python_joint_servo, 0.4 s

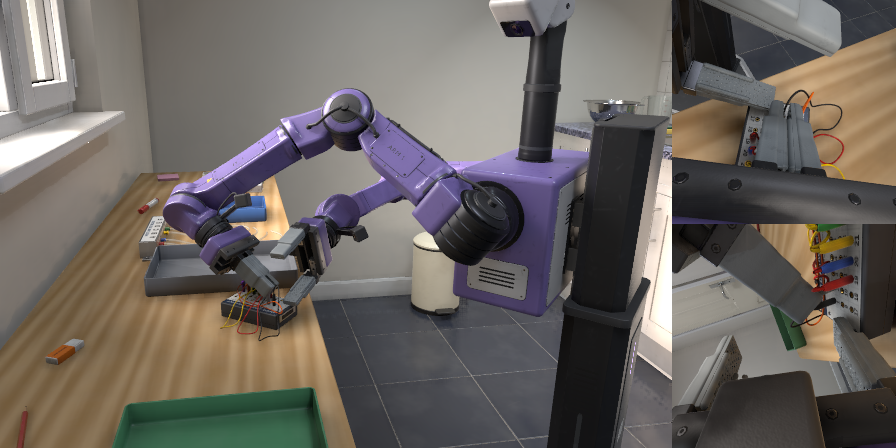R joints 87 -16 85 73 121 18 -130, 335 392 86, -16 95 -28, 0 -29 -96, 89. L joints 127 -6 -38 84 57 -131 16, 368 406 64, -81 -11 -58, -14 99 1, 4. Torso joints 571. Camera -269 1091 459, 56 -78 -29, -81 -58 0
right.servo_j([1.520, -0.287, 1.492, 1.279, 2.103, 0.310, -2.267])
right.gripper.move(0.089)
left.servo_j([2.208, -0.110, -0.671, 1.473, 0.998, -2.293, 0.277])
left.gripper.move(0.004)
torso.move(0.571)

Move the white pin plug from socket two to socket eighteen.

right.servo_j([1.505, -0.306, 1.480, 1.246, 2.105, 0.342, -2.280])
right.gripper.move(0.094)
left.servo_j([2.234, -0.114, -0.665, 1.467, 1.024, -2.348, 0.318])
left.gripper.move(0.000)
torso.move(0.570)
